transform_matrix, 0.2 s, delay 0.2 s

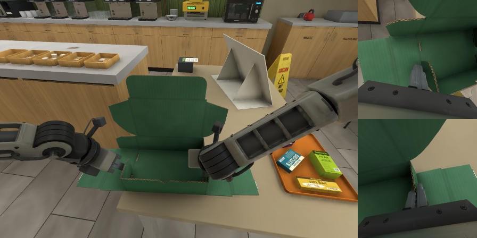R 431 -82 817, 60 -2 -80, -3 -100 0, 2. L 395 184 824, 30 -31 -90, -43 -89 16, 0. Base. Head 0 40. Camera 124 0 1242, 77 0 -64, 0 -100 0
right matrix: 0.797 -0.033 0.603 0.431 -0.028 -0.999 -0.018 -0.082 0.603 -0.003 -0.798 0.817; gripper: 0.002
left matrix: 0.851 -0.434 0.295 0.395 -0.345 -0.886 -0.309 0.184 0.396 0.161 -0.904 0.824; gripper: 0.000
base: 0.000 0.000 0.000
head: 0.001 0.697

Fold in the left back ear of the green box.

right matrix: 0.786 -0.036 0.618 0.433 -0.028 -0.999 -0.023 -0.083 0.618 0.001 -0.786 0.808; gripper: 0.000
left matrix: 0.894 -0.318 0.315 0.437 -0.129 -0.858 -0.498 0.238 0.428 0.404 -0.808 0.829
